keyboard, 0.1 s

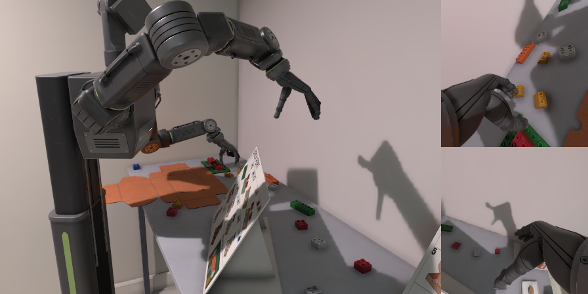R 198 161 881, 0 100 0, 100 0 -3, 81, tips 13 -10 103, 18 89 104, 3 90 105, -11 90 102, -24 88 86. L 37 511 1538, 0 100 0, -100 -1 2, 50, tips 12 -8 104, 21 -70 105, 5 -70 105, -8 -35 54, -18 -33 50. Base. Camera 570, 0 27 96, 100 0 0

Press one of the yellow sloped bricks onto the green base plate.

L> d10 s14 e6 x1 thumb 1 -2 1 index -1 1 0 middle 1 0 0
